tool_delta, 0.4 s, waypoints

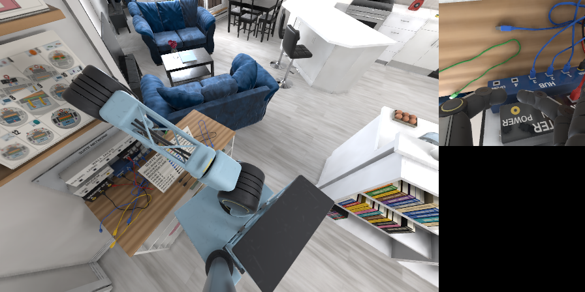R -509 917 581, -35 93 8, -67 -19 -72, 16, tips 0 -20 158, 30 125 157, 0 19 160, -30 125 157. Base. Camera 1898, 0 84 54, 100 0 0

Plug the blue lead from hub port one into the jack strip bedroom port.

R538458527548494520501t500499500i500500500m500500500r500501499 B500500500
